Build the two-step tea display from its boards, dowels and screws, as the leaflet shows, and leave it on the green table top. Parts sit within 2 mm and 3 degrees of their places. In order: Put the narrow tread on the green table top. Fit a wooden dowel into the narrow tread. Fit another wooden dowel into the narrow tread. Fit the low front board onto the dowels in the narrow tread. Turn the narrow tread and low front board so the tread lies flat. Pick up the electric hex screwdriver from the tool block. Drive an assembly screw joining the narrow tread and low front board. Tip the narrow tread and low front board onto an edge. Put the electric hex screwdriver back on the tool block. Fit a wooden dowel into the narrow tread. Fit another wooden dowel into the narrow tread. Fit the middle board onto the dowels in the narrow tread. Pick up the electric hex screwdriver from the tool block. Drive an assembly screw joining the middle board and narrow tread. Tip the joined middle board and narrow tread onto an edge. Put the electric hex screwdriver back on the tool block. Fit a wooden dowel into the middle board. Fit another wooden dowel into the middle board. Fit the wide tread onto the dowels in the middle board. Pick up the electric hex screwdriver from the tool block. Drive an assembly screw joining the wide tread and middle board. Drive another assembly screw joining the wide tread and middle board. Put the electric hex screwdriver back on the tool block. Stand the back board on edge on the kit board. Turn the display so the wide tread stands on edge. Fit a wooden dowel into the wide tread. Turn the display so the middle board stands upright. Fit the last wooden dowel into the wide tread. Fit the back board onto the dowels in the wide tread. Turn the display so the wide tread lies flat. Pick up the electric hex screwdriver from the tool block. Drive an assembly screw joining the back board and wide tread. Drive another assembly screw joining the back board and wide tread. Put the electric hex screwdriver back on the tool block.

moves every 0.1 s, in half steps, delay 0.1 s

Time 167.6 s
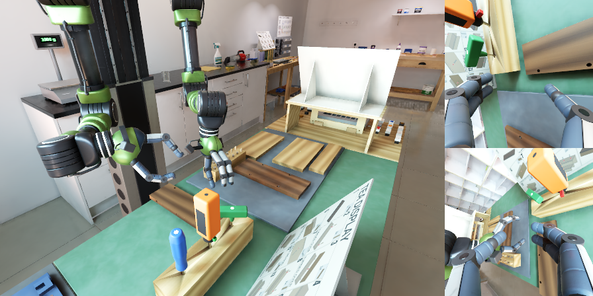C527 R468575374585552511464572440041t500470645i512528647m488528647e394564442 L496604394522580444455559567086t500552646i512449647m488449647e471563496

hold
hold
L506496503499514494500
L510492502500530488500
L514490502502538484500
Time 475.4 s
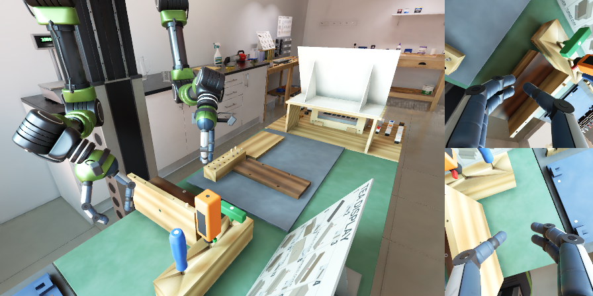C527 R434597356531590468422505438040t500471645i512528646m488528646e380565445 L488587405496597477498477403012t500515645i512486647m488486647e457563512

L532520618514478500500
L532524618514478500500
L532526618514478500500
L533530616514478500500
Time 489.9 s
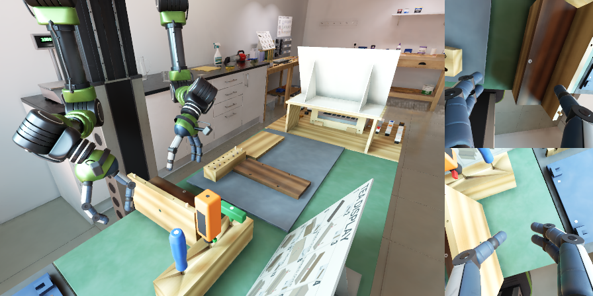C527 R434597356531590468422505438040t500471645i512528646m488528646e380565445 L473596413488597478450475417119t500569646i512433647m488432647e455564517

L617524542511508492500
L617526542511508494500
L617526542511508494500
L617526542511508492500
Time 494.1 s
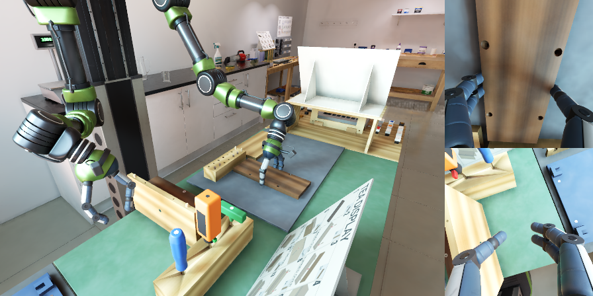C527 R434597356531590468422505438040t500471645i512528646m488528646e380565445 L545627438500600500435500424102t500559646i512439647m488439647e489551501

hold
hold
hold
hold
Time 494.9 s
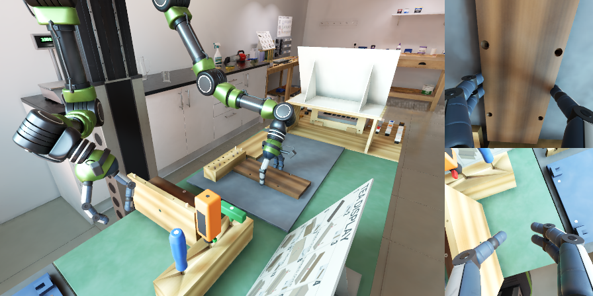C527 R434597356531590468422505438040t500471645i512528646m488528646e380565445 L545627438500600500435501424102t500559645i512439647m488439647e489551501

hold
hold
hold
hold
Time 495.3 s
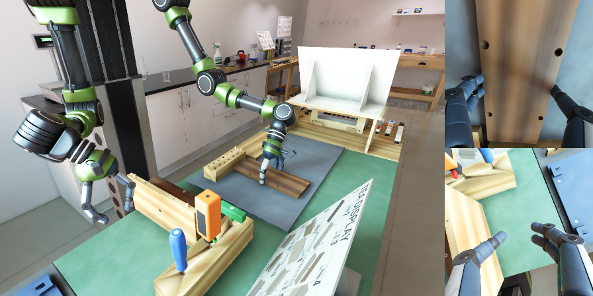C527 R434597356531590468422505438040t500471645i512528646m488528646e380565445 L545627438500600500435501424102t500559645i512439647m488439647e489551501

hold
hold
hold
hold
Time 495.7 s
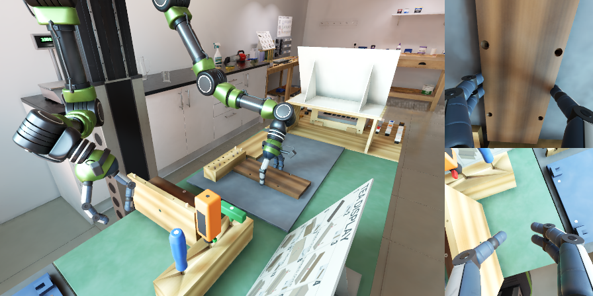C527 R434597356531590468422505438040t500471645i512528646m488528646e380565445 L545627438500600500435501424102t500559645i512439647m488439647e489551501

hold
hold
hold
hold
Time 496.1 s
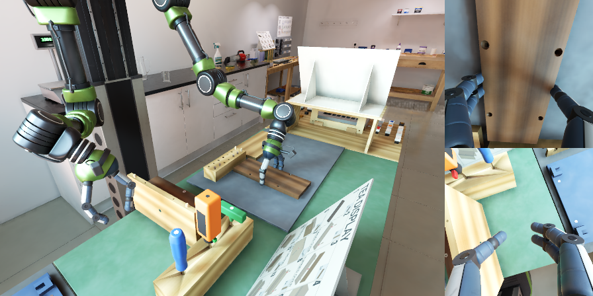C527 R434597356531590468422505438040t500471645i512528646m488528646e380565445 L545627438500600500435501424102t500559645i512439647m488439647e489551501

hold
hold
hold
hold
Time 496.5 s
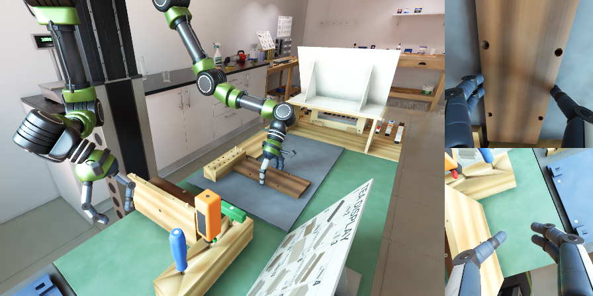C527 R434597356531590468422505438040t500471645i512528646m488528646e380565445 L545627438500600500435501424102t500559645i512439647m488439647e489551501

hold
hold
hold
hold
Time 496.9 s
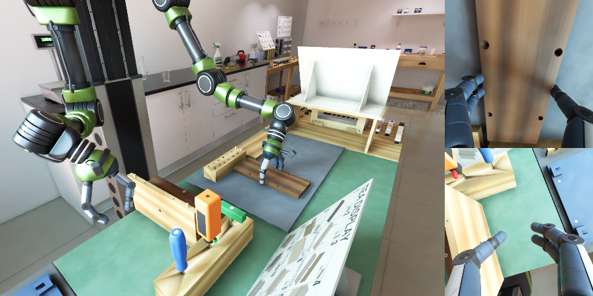C527 R434597356531590468422505438040t500471645i512528646m488528646e380565445 L545627438500600500435501424102t500559645i512439647m488439647e489551501

R462496484t500504500i500495500m500495500 L500470502
R425494464502502502500t500510500i500490500 L496440497
R399492446504504503500t500504500i500496500m500495500 L487418482496496501500
R396490440505506505500t500504500i500495500m500495500 L469416465493494503500
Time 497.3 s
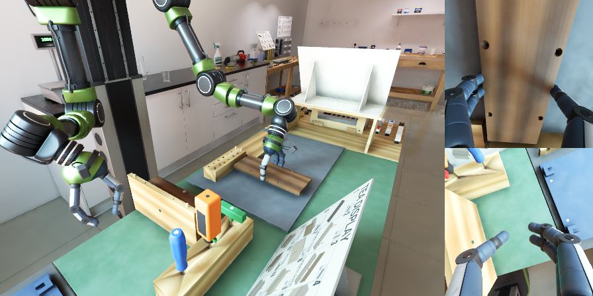C527 R427596353530590469421505439029t500477645i512522646m488524646e380565443 L545621437500600500435500424102t500559645i512439647m488439647e488552501

R399488430507510509500t500503500i500497500m500495500 L454426442491490505500
R410486427508514513500t500504499i500497499m500497499 L443436426489488506500
R431480447509520520500t500517493i500487495m500487495 L434446417489490508500
R450476480511526522500t500506498i500495499m500495499 L430450416489494508500
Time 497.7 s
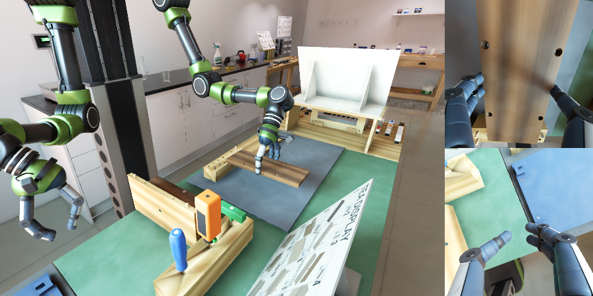C527 R409595340524593471417503444020t500481645i512518646m488519646e381564432 L537609426498600494440494420102t500559645i512439647m488439647e484553501

R467474533509526520500t500514494i500489496m500488496 L423452419490500511500
R474474579504524511500t500491504i500506503m500505503 L418452425492504511500
R478476602501520494500 L411452434494506513500
R481478598499516480500m500508503 L406452441496506514500
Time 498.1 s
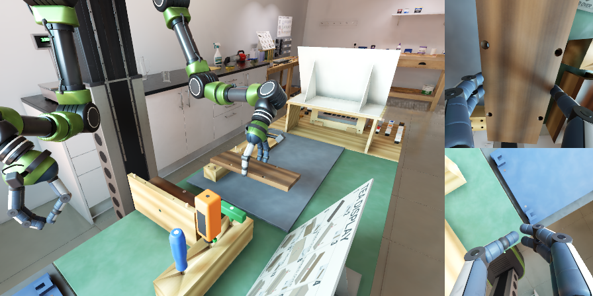C527 R403591346510596473410498457007t500488643i512512645m488512645e380564433 L523600411491599489441486420102t500559645i512439647m488439647e480553496

R493482570499512467500 L401454448496506514500
R508486538500510462500 L398456454496506514500
R527490508502508460500 L393458461498506514500
R538492490502506460500 L390460467498504512500
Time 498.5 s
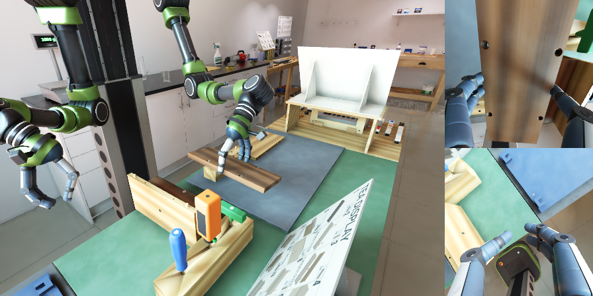C527 R403587358527592471408516465020t500481645i512518647m488518647e381565449 L504592402483598488439480423102t500559645i512439647m488439647e476553492

R550492475504506458500 L387464472501500508500
R555490468504506460500 L385466472501498504500
R542492476502504472500 L385472468504496499500
L387480460505496495500
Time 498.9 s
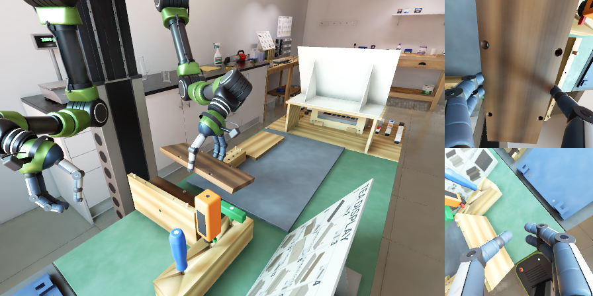C527 R412586353547584472413539469020t500481645i512518647m488518647e381565447 L484586396479597489440478423102t500559645i512439647m488439647e469554491

L390492451508496489500
L394498441508496485500
L401508430509498481500
L407512423509500481500
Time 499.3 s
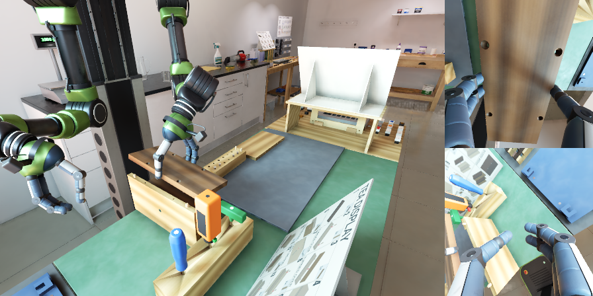C527 R414586352550582472414542469020t500481645i512518647m488518647e381565446 L464586386486599494441487420102t500559645i512439647m488439647e462553486

L411520418509502479500
L421520421509504481500
L448514445504504486500t500448492i500544497m500544497
L475504476
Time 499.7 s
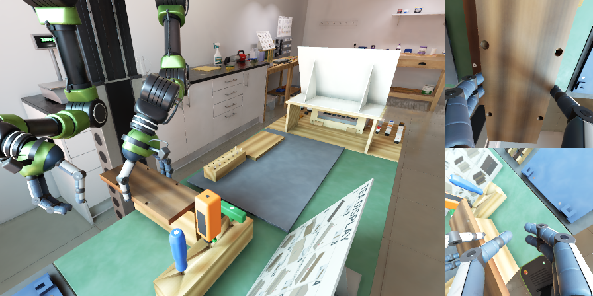C527 R414586352550582472414542469020t500481645i512518647m488518647e381565446 L449590371498600500439499421102t500559645i512439647m488439647e454545473

L496498497498500498500
hold
hold
hold
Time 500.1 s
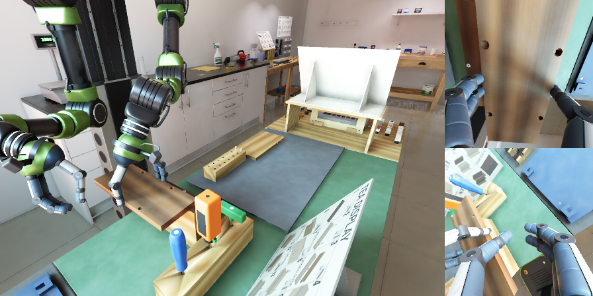C527 R414586352550582472414542469020t500481645i512518647m488518647e381565447 L447590369500600500439500421102t500559645i512439647m488439647e453543469

hold
hold
hold
hold
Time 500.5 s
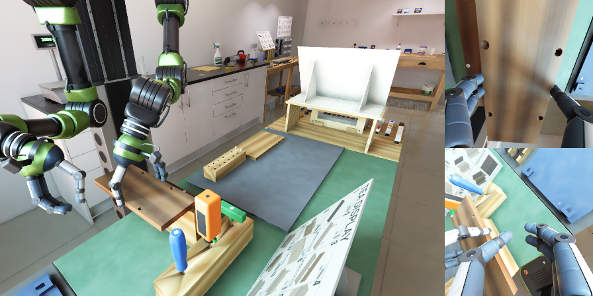C527 R414586352550582472414542469020t500481645i512518647m488518647e381565447 L447590369500600500439500421102t500559645i512439647m488439647e453543469

hold
L499496504
L499496504
R501498504
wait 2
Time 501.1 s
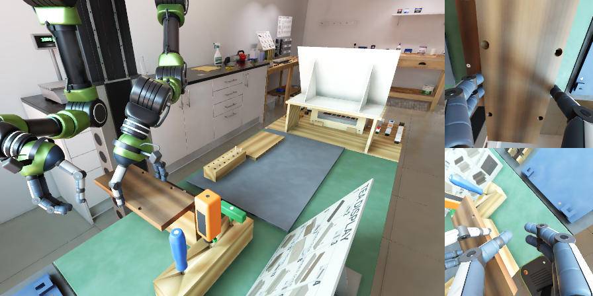C527 R414586352550582472414542469020t500481645i512518647m488518647e381565447 L447590369500600500439500421102t500559645i512439647m488439647e453543469

hold
R513470532509496505500t500504500i500497500m500497500 L500504502
R527444563521494509500t500510496i500492497m500492497 L500512502500500498500
R539432589528492514500t500502500i500497500m500497500 L500514502
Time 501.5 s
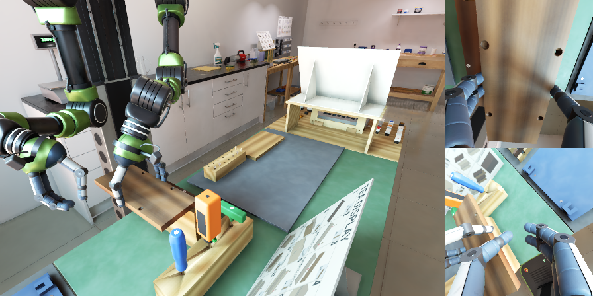C527 R415583355549584475414541469017t500483645i512516647m488517646e381565447 L448591369500600500439500421102t500559645i512439647m488439647e453543470

R545444602532492515500t500511496i500491497m500491497 L499510504
R548462609536490516500t500521489i500483493m500483493 L499508504
R550478611538490518500t500502500i500498500m500498500 L497508504
R550496611538488518500t500489505i500508503m500508503
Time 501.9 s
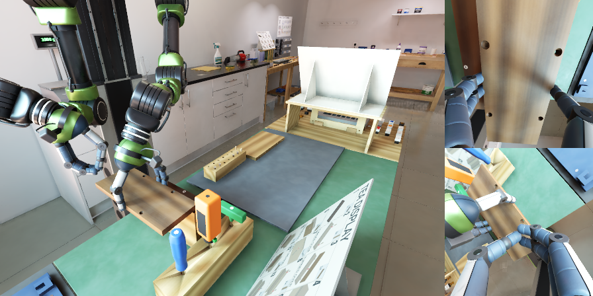C527 R423574373541591495411538473000t500498639i512505643m488505642e380565450 L447594369501600500439501421102t500559645i512439647m488439647e452543469

R550514611536488516500
R546536606534490515500i500506502m500506502 L499500504500500500500
R542548595532492513500
R526540565523494510500
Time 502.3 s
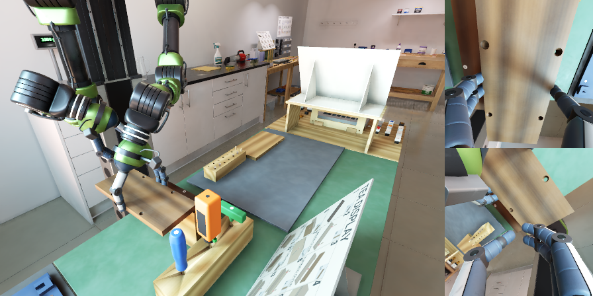C527 R432578393530594518409534475012t500485645i512514646m488514646e378564455 L447594369501600501439501421102t500559645i512439647m488439647e452542469

hold
R502504510
hold
hold
hold
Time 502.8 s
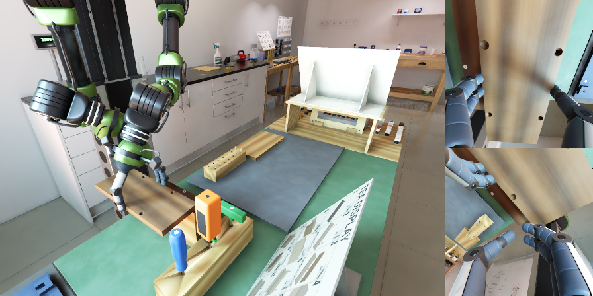C527 R434582399527593526409533476012t500485645i512514646m488514646e375564457 L447594369501600501439502421102t500559645i512439647m488439647e452542469

hold
R500520502
R500540502 L501502504
R499546504
R499536504
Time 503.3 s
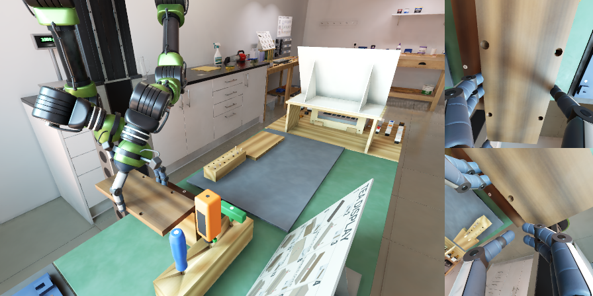C527 R434586399527593526409533476012t500485645i512514646m488514646e375564458 L447594369501600501439502421102t500559645i512439647m488439647e452542469

R501528504 L501502506498500502500
R502526502
R502528502i500503502
R501528504i500507503
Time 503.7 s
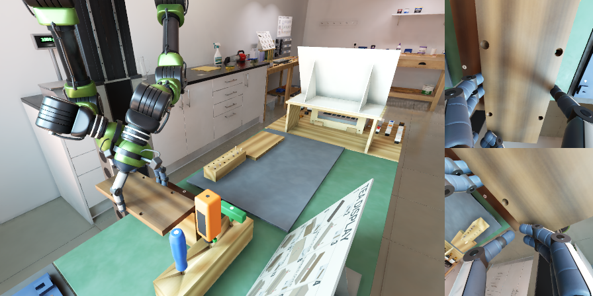C527 R434591399527593525409533476009t500485645i512508643m488514646e374563460 L447594369501600500439501421102t500559645i512439647m488439647e452543470

R501524504i500510505 L501500504
Ri500513506m500504502 L501500504500500502500t500446492i500543497m500543497
Ri500516508
Ri500518509m500507503
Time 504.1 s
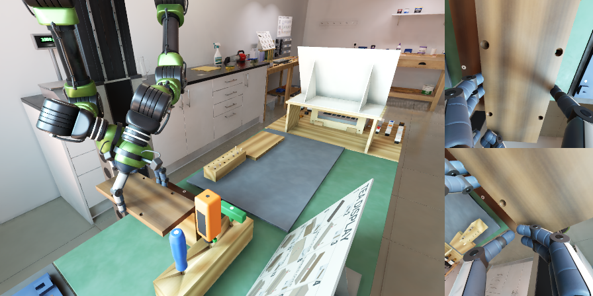C527 R434592398527593524409533476006t500485645i512505641m488510645e374563460 L447595369501600500439500421102t500559645i512439647m488439647e453543469

Ri500520510m500507503
Ri500522510m500508503
Ri500524510m500509502
Ri500526510m500509502 Lt500459497i500532500m500532500
Ri500528510m500510502 Lt500486501i500511501m500511501
Ri500530511m500510503 Lt500501500i500499500m500499500
Ri500531511m500511503 Lt500502500i500498500m500498500
Ri500532510 L499498504t500502500i500496500m500496500
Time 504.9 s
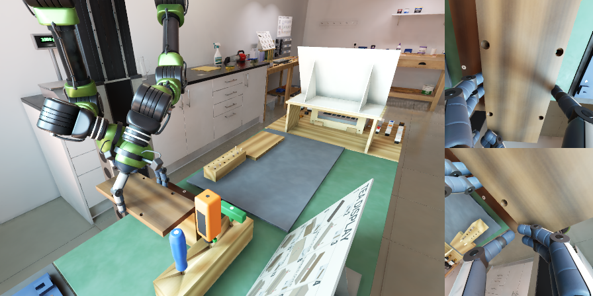C527 R434592399528593524409533476008t500485645i512507642m488512646e374563461 L448595370500600500439500421105t500561645i512439647m488439647e453543469

Ri500532510m500511502 Lt500502500i500496500m500496500
Ri500533510 Lt500509501i500493500m500493500
Rm500511502 Lt500510501i500495500m500495500
Ri500534509 Lt500506500
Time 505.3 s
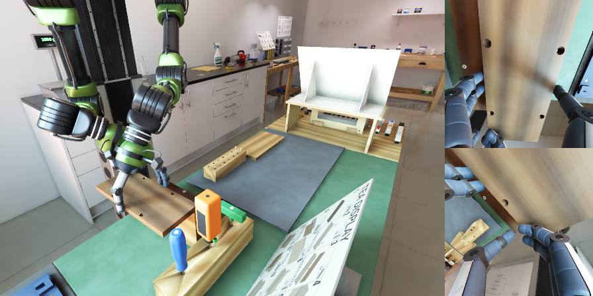C527 R434592399528593523409534476009t500485645i512507643m488513646e374563461 L447595370500600500439500421121t500569645i512432647m488432647e453543470

Ri500535509m500512502 Lt500501500
Ri500535509 Lt500498500
Ri500536509
Ri500536509
Ri500537509
hold
Rm500512502
Ri500538509 L500492500
L504462503
